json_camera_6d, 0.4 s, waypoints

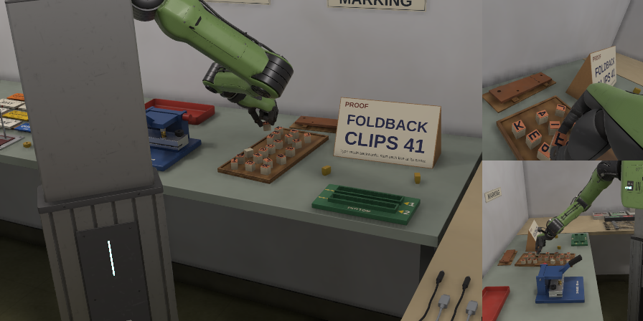R 73 -112 2037, 17 70 70, 99 -10 -14, 8, tips 15 31 124, 15 63 125, 7 45 63, -10 43 56. Base. Camera 813, -6 -91 -41
{"arm": {"position": [0.073, -0.112, 2.037], "rotation": [0.022, -0.710, 0.704, 0.985, -0.104, -0.136], "gripper": 0.008, "thumb": [0.015, 0.031, 0.124], "index": [0.015, 0.063, 0.125], "middle": [0.007, 0.045, 0.063], "ring": [-0.010, 0.043, 0.056]}, "base": [0.000, 0.000, 0.000]}

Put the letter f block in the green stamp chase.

{"arm": {"position": [0.074, -0.111, 2.037], "rotation": [0.020, -0.710, 0.704, 0.985, -0.108, -0.137], "gripper": 0.000, "thumb": [0.016, 0.042, 0.121], "index": [0.017, 0.054, 0.123], "middle": [0.007, 0.045, 0.063], "ring": [-0.010, 0.042, 0.056]}, "base": [0.000, 0.000, -0.005]}
